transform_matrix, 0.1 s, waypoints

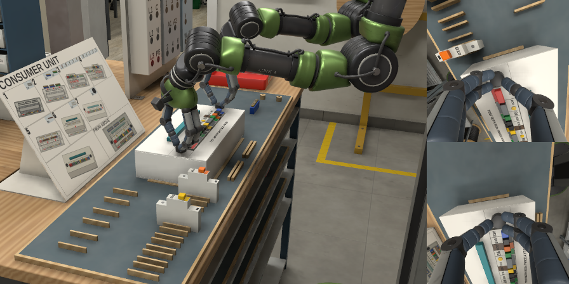R 503 2 994, -1 0 -100, -99 16 1, 13, tips 0 -16 146, 12 14 147, -12 13 146. L 530 297 995, -2 0 -100, 89 -46 -1, 12, tips 0 14 145, 12 -14 147, -12 -15 147. Base. Camera 214 1382 1509, 20 -89 -41, -97 -22 1
right matrix: -0.162 -0.987 -0.013 0.503 -0.987 0.162 0.000 0.002 0.002 0.013 -1.000 0.994; gripper: 0.013; thumb: 0.000 -0.016 0.146; index: 0.012 0.014 0.147; middle: -0.012 0.013 0.146
left matrix: 0.458 0.889 -0.016 0.530 0.889 -0.458 -0.005 0.297 -0.012 -0.012 -1.000 0.995; gripper: 0.012; thumb: 0.000 0.014 0.145; index: 0.012 -0.014 0.147; middle: -0.012 -0.015 0.147
base: 0.000 0.000 0.000

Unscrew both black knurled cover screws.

right matrix: 0.194 -0.981 -0.005 0.504 -0.981 -0.194 -0.005 0.000 0.004 0.006 -1.000 0.994; gripper: 0.012; thumb: 0.000 -0.014 0.146; middle: -0.012 0.014 0.147
left matrix: 0.117 0.993 0.003 0.531 0.993 -0.117 -0.002 0.297 -0.002 0.003 -1.000 0.996; thumb: 0.000 0.016 0.146; middle: -0.012 -0.013 0.146
